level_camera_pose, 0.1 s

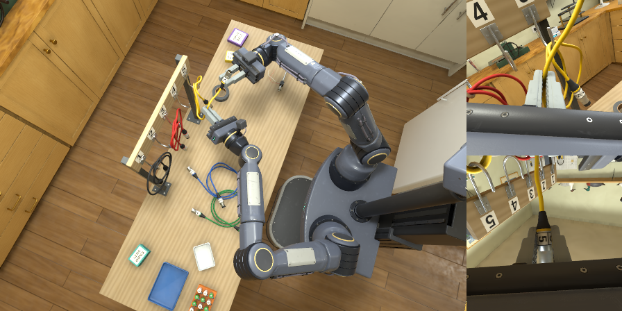R -29 788 475, -76 -14 -63, 64 -4 -76, 17. L -95 884 417, -64 3 76, 68 47 56, 5. Base. Camera 1222, -1 96 28, 100 1 0
R493697369424486437564496424017 L476721354436503576568547556005 B500500500

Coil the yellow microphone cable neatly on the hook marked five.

R493697369424486437564496424001 L476721354436503576568547556000
